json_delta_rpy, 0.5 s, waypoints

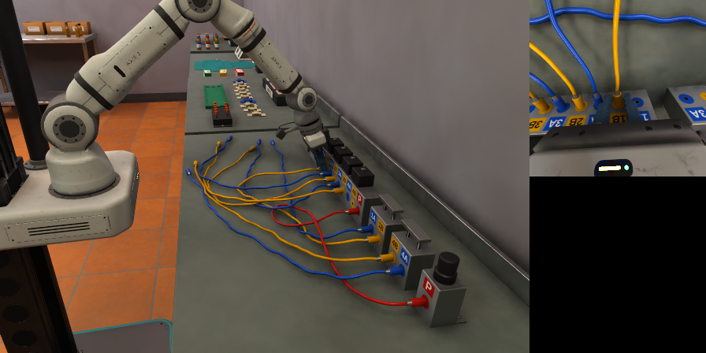R 712 62 895, 33 -3 -94, 6 100 -1, 24. Base. Camera 303 -938 1377, 20 88 -44, 98 -22 1

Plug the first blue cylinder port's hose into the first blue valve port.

{"arm": {"position": {"x": -23.8, "y": 21.7, "z": 38.0}, "rotation": {"roll": 0.0, "pitch": -0.1, "yaw": 5.6}}}
